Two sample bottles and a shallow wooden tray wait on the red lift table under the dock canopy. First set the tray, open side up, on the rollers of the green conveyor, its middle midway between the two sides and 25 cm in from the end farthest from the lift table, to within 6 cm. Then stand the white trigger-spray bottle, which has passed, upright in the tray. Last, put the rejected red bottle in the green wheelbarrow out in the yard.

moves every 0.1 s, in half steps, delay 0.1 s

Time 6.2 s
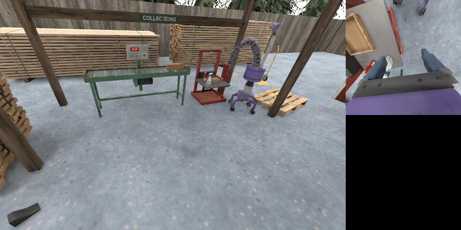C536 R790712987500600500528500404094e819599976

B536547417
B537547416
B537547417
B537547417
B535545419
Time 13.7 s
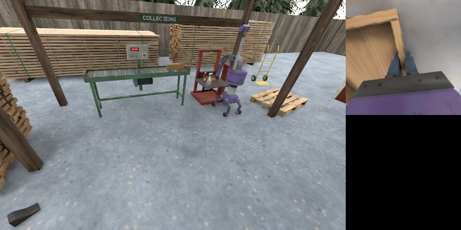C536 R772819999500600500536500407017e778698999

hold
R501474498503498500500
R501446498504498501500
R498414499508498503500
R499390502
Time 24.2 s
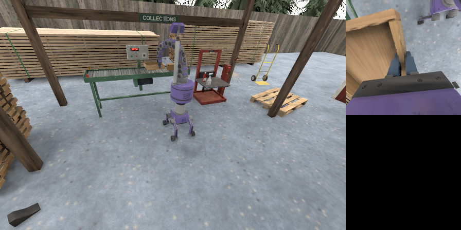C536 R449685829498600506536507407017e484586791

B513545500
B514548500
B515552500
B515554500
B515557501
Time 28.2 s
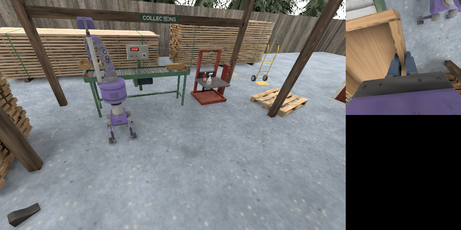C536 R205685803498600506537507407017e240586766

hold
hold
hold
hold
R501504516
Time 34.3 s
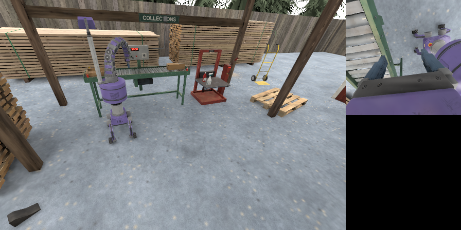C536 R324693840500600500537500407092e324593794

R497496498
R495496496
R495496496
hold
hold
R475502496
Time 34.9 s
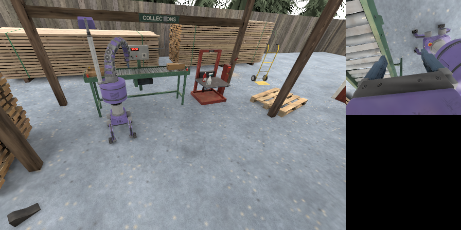C536 R324693840500600500537500407092e324593794

R450506496
R424508497
R408512497
R398516494e420500519
R395516492e418502517
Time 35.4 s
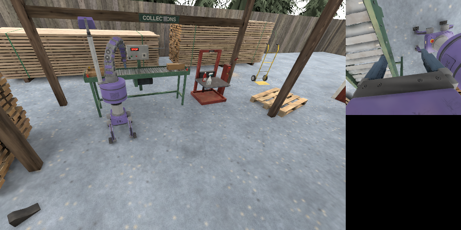C536 R309695839500600500537500407092e313592796

R394516493500500500500
R392514495
R395514494
R397516493
R395516494
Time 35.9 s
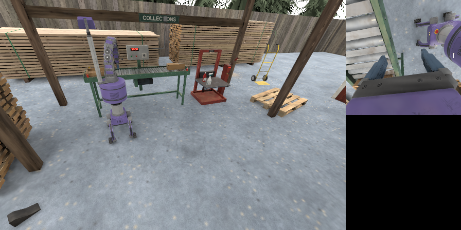C536 R280700838501600500537499407092e290594800

R394516496
R394518496
R395518494502502501500
R397516496
R397516496
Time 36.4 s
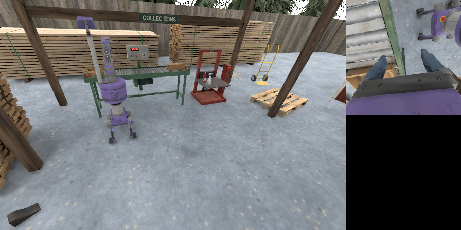C536 R254705837501600500537499407092e267598801

R394518496
R396516497
R398516494
R398518494
R397516496
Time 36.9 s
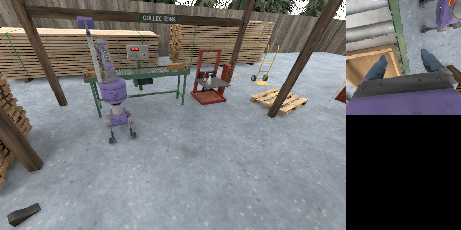C536 R223711835501600500536500407092e245605801

R400518495
R403516498
R411514497
R431512497
R453508499
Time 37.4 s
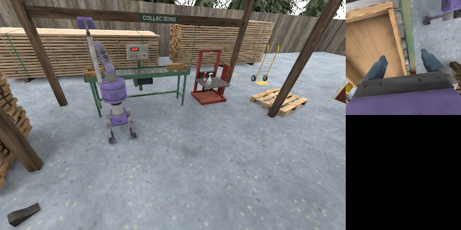C536 R195715834501600500536500407092e225615800

R480500500
hold
R504498498
hold
hold
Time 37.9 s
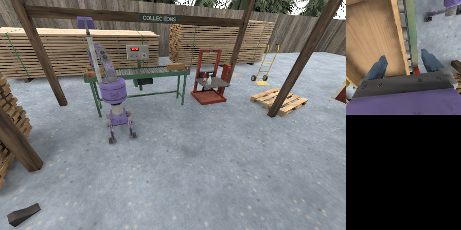C536 R188717834500600500536500407092e221617800

hold
R504496501
R507496501
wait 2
R503498500
hold
R501502498500500500486
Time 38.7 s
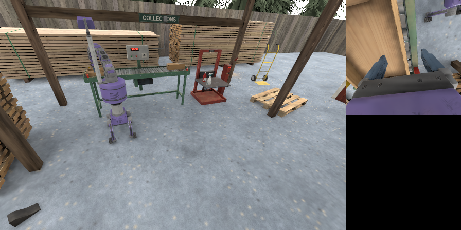C536 R189717834500600500536500407092e222617800

R501518496
R499536492500500500468
R497548490
R495548491500500500474
R496538492
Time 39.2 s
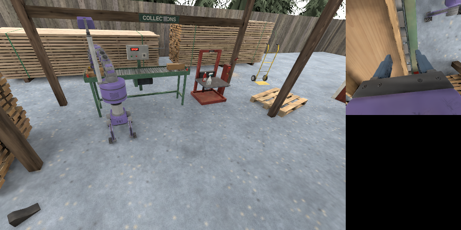C536 R188726833501600500536499407058e219622801

R499526494
R501514496
hold
hold
R502496501502500501460
R502496501500500500460
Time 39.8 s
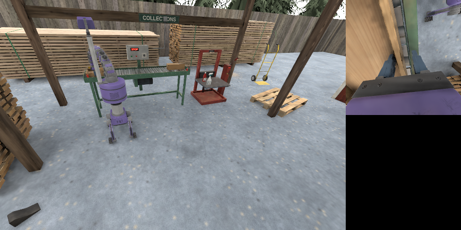C536 R188732832501600500536499407046e217627802

R503496500500500500460
R501496498500500500463
hold
hold
hold
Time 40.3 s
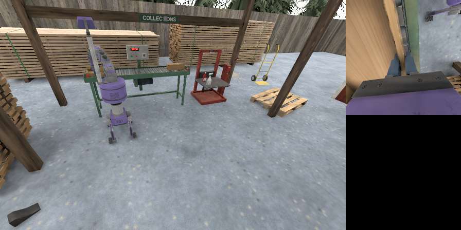C536 R188731832501600500536499407017e217627802

hold
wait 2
R506478499505500504500
R509460505509500505500
R523456516512500504500
R542468525510502503500
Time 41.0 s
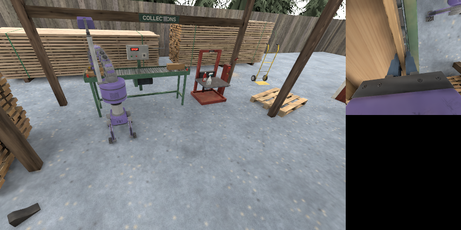C536 R188728832499600502536502407017e219624800

R556482529
R559490528506500502500
R544504524
R529518518
R514526508
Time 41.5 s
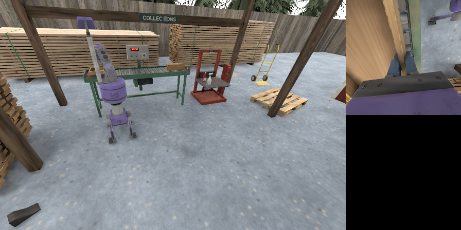C536 R201726839498600504536505407017e228620805

R504524501
R502512497
hold
hold
R503504500500500500527
hold
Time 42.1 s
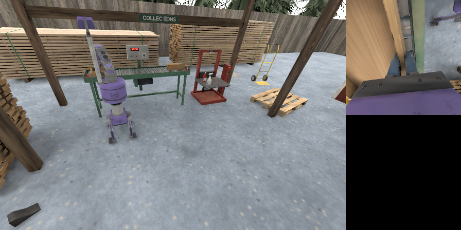C536 R202731841498600506536506407017e228624806

hold
hold
R502496497
hold
R501484498
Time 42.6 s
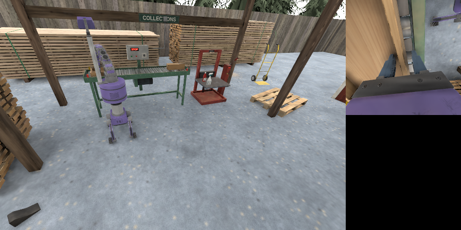C536 R202732841498600506536506407044e228624806

R501460498
R506434499498500499500
R514412498496500499500
R534410499496500499505
R565424498496500499500
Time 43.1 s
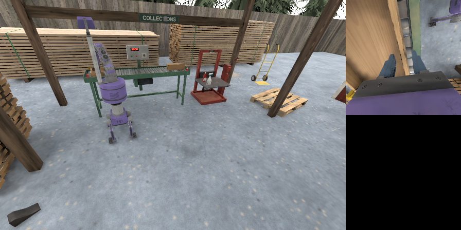C536 R203720840498600505536505407044e231616804

R592450499497500498509
R606468501498500499500
R610478499498500499505
R611480498e573474501
R612480496498500499505e572476498
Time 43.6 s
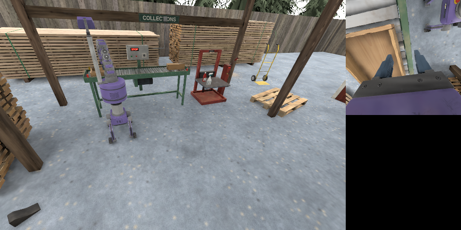C536 R227707840499600503536503407058e250603803

R611480498
R611480498498500499505
R611480498
R612482499498500499505
R611482498
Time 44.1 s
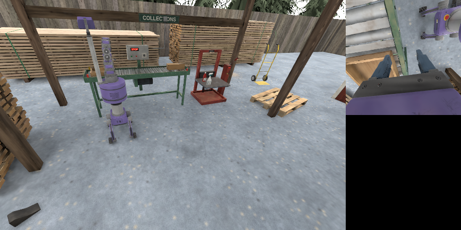C536 R256703840499600502536502407068e273596801

R610480499498500499505
R612480499
R611482498498500499504
R611482498
R611482498500500497505
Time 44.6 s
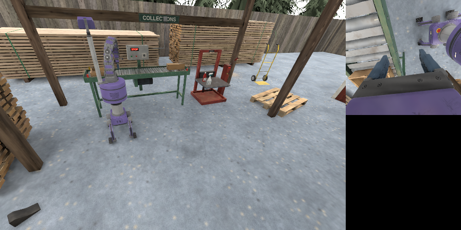C536 R286698840499600501536501407082e296593799

R612480496
R609480496498500499505
R604482497
R586486496
R565488498
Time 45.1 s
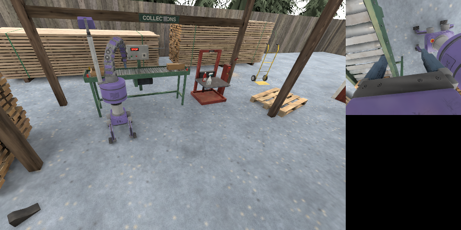C536 R314694840499600500537500407092e318593795

R541490499
hold
hold
hold
hold
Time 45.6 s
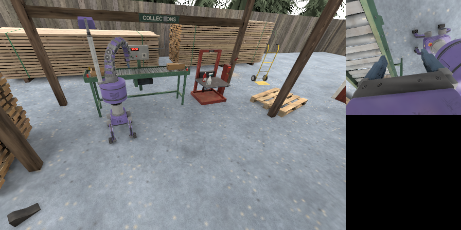C536 R324693840500600500536500407092e324593794

R500496497
hold
R495496496
hold
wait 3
B500497500
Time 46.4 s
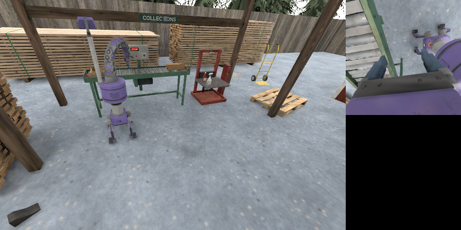C536 R324693840500600500536500407092e324593794

B500493500
B500487500
B500482500
B500476500
B499471500
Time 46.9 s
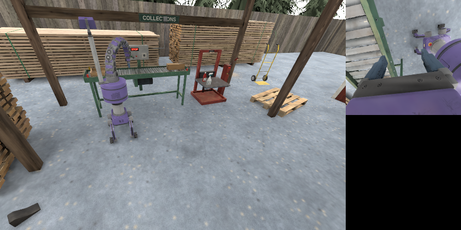C536 R328692841500600500536500407092e328593796

B499467500
B499463500
B500458500
B500453499
B499449499
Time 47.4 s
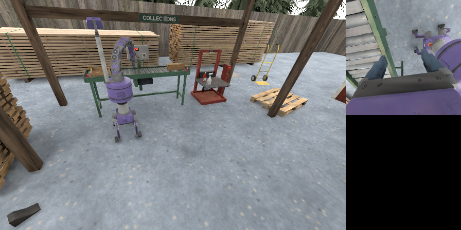C536 R346692848500600500536500407092e346593802

B499446500
B499441500
B499439500
B499436500
B499433500
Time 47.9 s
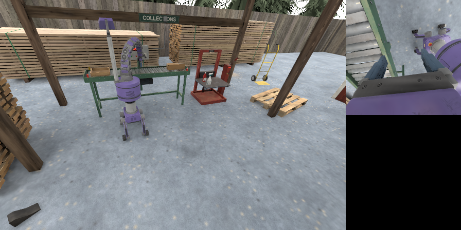C536 R375693859500600500536500407092e375593813

B499431500
B499429499
B499428499
B499427500
B499426500
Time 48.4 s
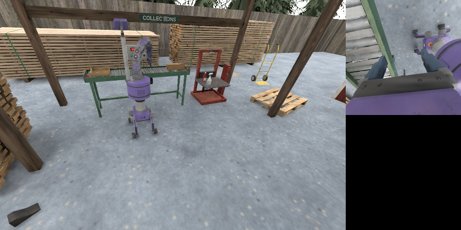C536 R411693872500600500536500407092e411593827

B499426500
B499426499
B499428499
B499429500
B499429500
